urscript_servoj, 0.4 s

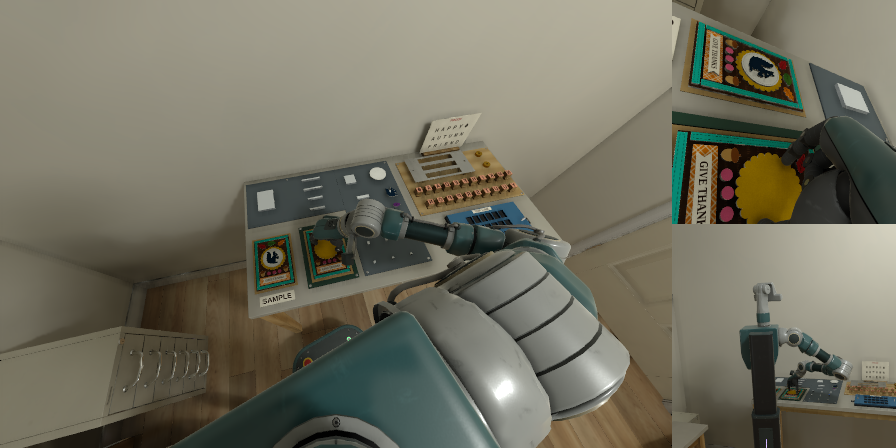R joints 0 55 -33 122 43 -48 0, 378 -140 22, 0 1 -100, 72 70 1, 37, tips 15 12 124, 16 83 126, 7 44 63, -10 42 56, -22 42 51. Torso joints 786. Base. Head -28 60. Camera 110 -35 666, 44 -23 -87, -46 -89 0
servoj([-0.0053, 0.9520, -0.5803, 2.1263, 0.7423, -0.8410, 0.0072])
rq_move(157)
set_thumb([0.015, 0.012, 0.124])
set_index([0.016, 0.083, 0.126])
set_middle([0.007, 0.044, 0.063])
set_ring([-0.010, 0.042, 0.056])
set_little([-0.022, 0.042, 0.051])
set_torso([0.786])
set_base([0.000, 0.000, 0.0000])
set_head([-0.4825, 1.0553])

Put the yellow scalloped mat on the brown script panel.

servoj([-0.0043, 0.9519, -0.5815, 2.1218, 0.7444, -0.8386, 0.0036])
rq_move(198)
set_thumb([0.016, 0.014, 0.125])
set_index([0.016, 0.081, 0.126])
set_middle([0.007, 0.043, 0.067])
set_ring([-0.010, 0.041, 0.058])
set_little([-0.021, 0.040, 0.053])
set_base([0.000, 0.000, 0.0002])
